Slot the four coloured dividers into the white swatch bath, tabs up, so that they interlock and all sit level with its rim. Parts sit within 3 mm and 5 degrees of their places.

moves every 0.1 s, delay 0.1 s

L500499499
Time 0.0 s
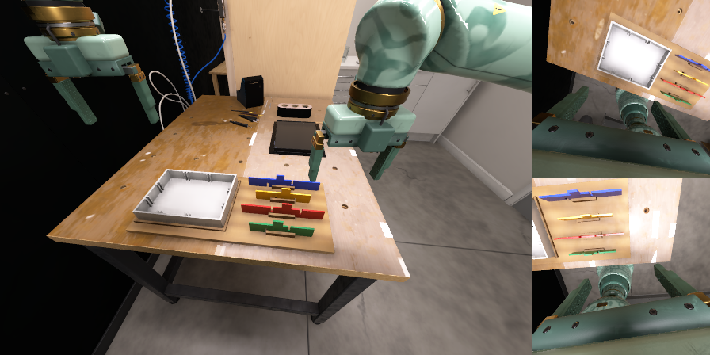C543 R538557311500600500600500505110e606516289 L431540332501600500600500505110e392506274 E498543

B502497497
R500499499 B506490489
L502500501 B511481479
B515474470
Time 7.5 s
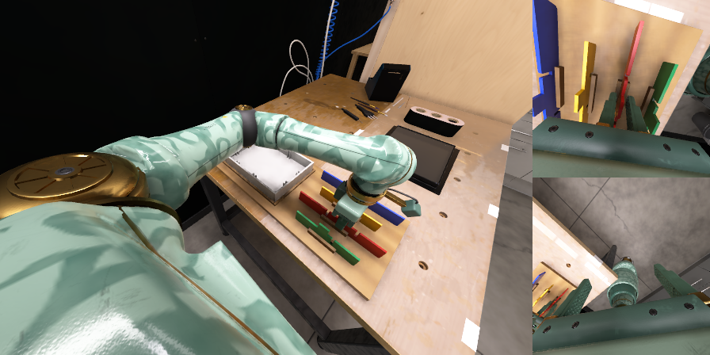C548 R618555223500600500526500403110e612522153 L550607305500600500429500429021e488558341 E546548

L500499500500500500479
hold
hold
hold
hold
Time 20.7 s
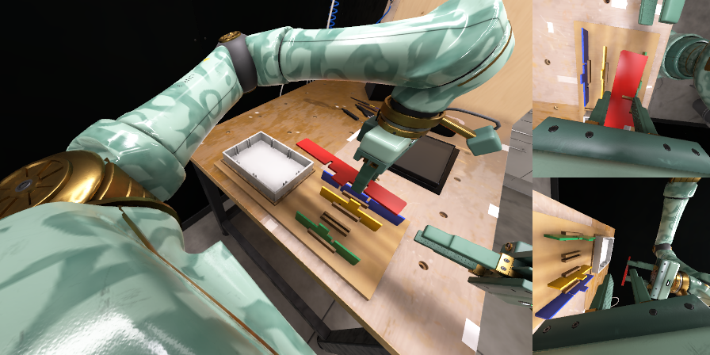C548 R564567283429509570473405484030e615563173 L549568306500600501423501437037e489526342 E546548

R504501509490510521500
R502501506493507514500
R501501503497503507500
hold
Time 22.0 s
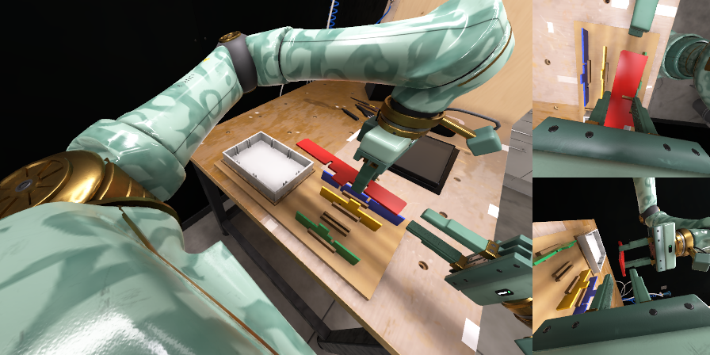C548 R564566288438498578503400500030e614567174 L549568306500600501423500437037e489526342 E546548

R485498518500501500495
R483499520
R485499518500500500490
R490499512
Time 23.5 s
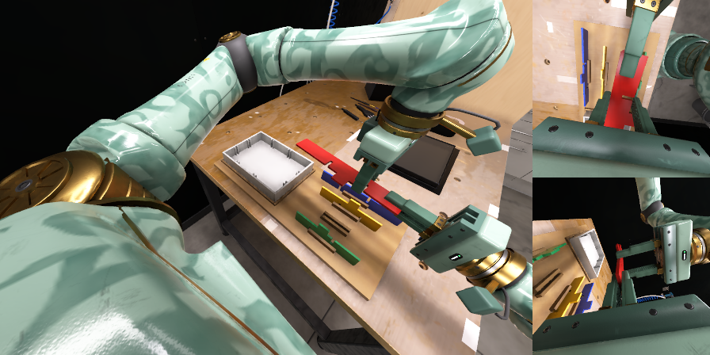C548 R556566298438499578503400500004e615567186 L549568306500600501423500437037e489526342 E546548

L500500499500500500514
hold
L499499500
hold
hold
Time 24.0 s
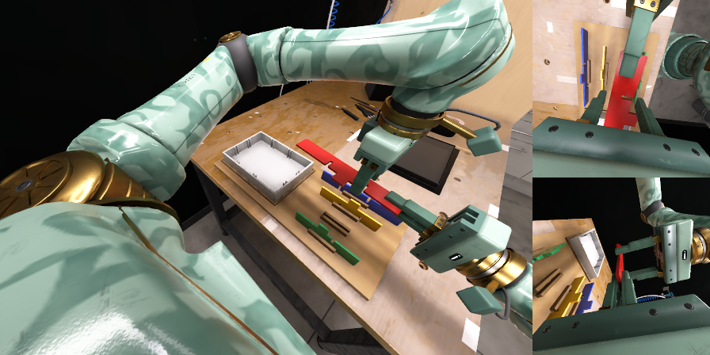C548 R556566298438499578503400500004e615567186 L549568306500600501423500437051e489526342 E546548

L500496499
L500487499
L499478500
L499469500
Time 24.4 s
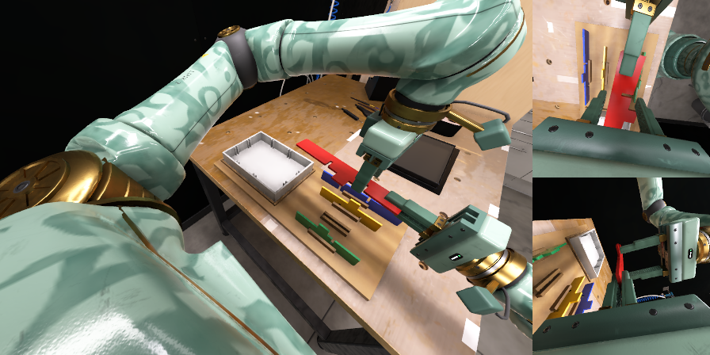C548 R556566298438499578503400500004e615567186 L549563306500600501423500437051e488522341 E546548

R499499499500500501500 L499466501
R500499499497500504500 L497470503
R500499499492500510500 L494477507500501500489
R499499500484500520500 L491487511
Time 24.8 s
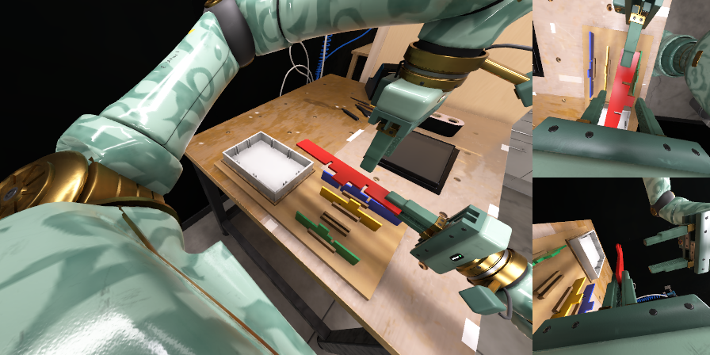C548 R556566298438499578510401506004e615566186 L548551308500600500422500437040e486513340 E546548

R499500500478500529500 L491496512500501500490
R500500500474500534500 L492500510500501500500
R500499500472500536500 L494500507
R500499499472500536500
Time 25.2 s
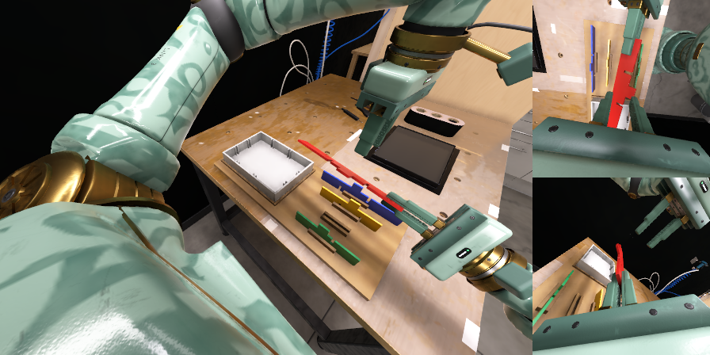C548 R556566298438499579553426540004e616563187 L545550312500600500422500438030e482513341 E546548

R499500499472500536500 L499499501
R500500499472499536500
R500499500475499533500
R500499500482500524500
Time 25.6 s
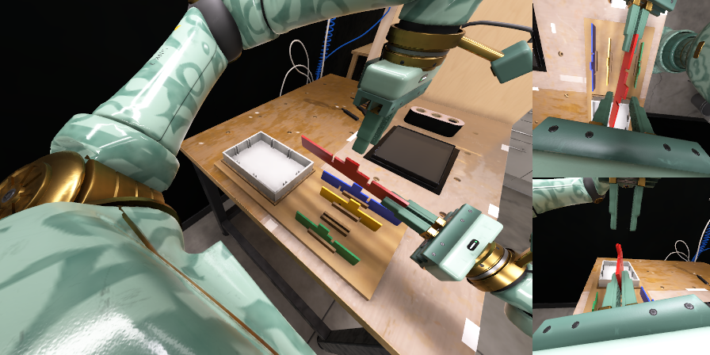C548 R556566298438498578577483561004e618559187 L545549312500600500422500438030e482513341 E546548

R499500500489500514500
R499500499495500506500
R500499499499500502500
hold
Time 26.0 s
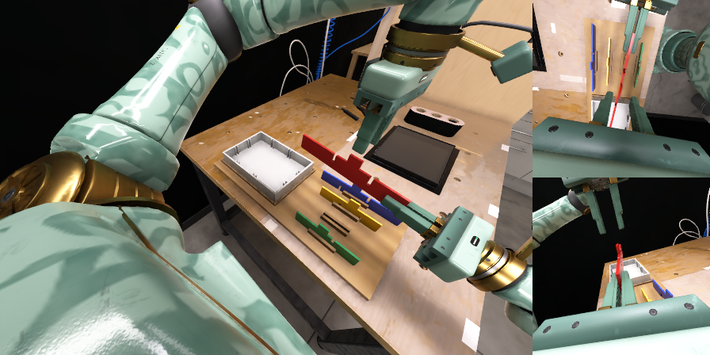C548 R556566298438499579579500562004e618558187 L545549312500600500422500438030e482513341 E546548

R500499500500500500500
hold
hold
L500503501
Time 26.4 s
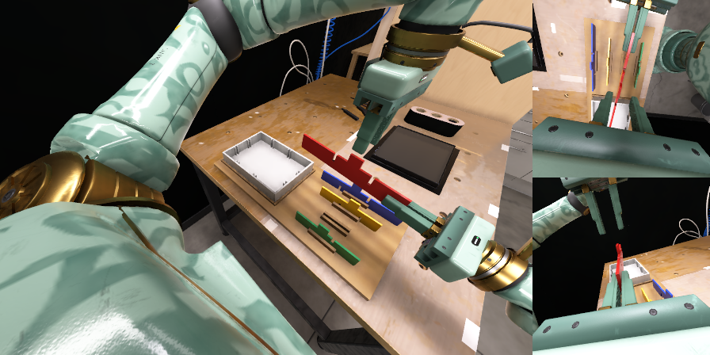C548 R556566298438499579579501562004e618558188 L545549312500600500422500438030e482513341 E546548

L501507502499501500500
L500515501
L500522500500500499494e500520506
L500526500e501523506
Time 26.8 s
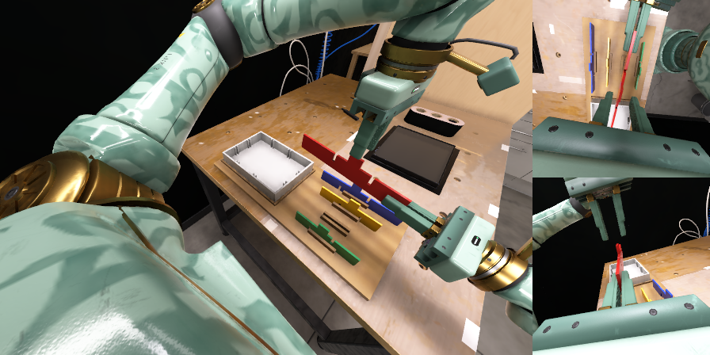C548 R556566298438499579579501562004e618558188 L545556313500600500421500439024e482518343 E546548

L500526500500500500492e501522505
L499519500
R499500499 L499512499
hold
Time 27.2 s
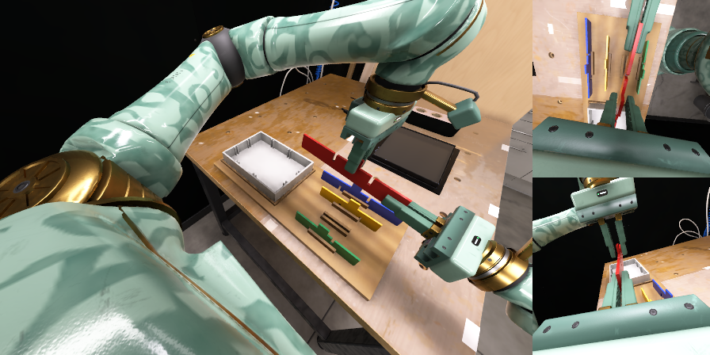C548 R556566298438499579579501562004e618558187 L545564313500600500421500438016e482525344 E546548

hold
L500500500
L500500500500500500484
hold
